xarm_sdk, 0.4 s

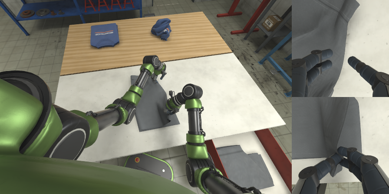R 447 -9 918, 3 2 -100, 54 -84 0, 0, tips 0 -5 146, 12 3 148, -12 4 147. L 691 138 885, 2 -3 -100, 78 -63 3, 28, tips 0 23 145, 12 -22 146, -12 -22 146. Base. Head 20 60. Camera 97 23 1664, 47 17 -87, 34 -94 0
right.set_servo_cartesian([446.8, -8.8, 917.8, -180.0, -2.0, 32.5])
right.set_gripper_position(0)
right.move_thumb(0.0, -5.3, 145.7)
right.move_index(11.5, 3.3, 147.7)
right.move_middle(-11.5, 4.1, 146.8)
left.set_servo_cartesian([691.1, 137.6, 884.9, 178.1, 0.4, 51.2])
left.set_gripper_position(186)
left.move_thumb(0.0, 22.6, 145.0)
left.move_index(11.5, -22.1, 146.1)
left.move_middle(-11.5, -22.2, 146.2)
base.move(0.0, 0.0, 0.0)
head.move(20.1, 60.1)

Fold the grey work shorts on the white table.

right.set_servo_cartesian([446.8, -9.0, 917.8, -180.0, -2.0, 32.5])
right.move_thumb(0.0, 26.8, 123.3)
right.move_index(11.5, -24.5, 130.9)
right.move_middle(-11.5, -20.7, 131.9)
left.set_servo_cartesian([721.5, 178.3, 886.9, 179.5, -0.1, 54.3])
left.set_gripper_position(197)
left.move_thumb(0.0, 23.7, 145.3)
left.move_index(11.5, -22.6, 146.2)
left.move_middle(-11.5, -22.8, 146.3)
base.move(-0.1, 0.1, 0.0)
